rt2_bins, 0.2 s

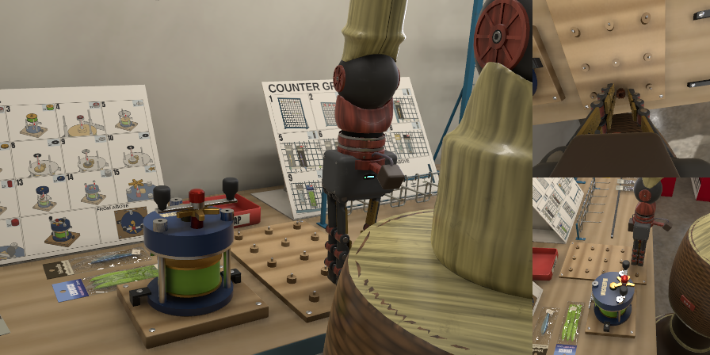R 231 -238 41, 1 0 -100, -72 -69 0, 27. Camera 84 472 385, 36 -89 -28, -93 -38 2

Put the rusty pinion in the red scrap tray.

0 128 128 128 127 128 128 237
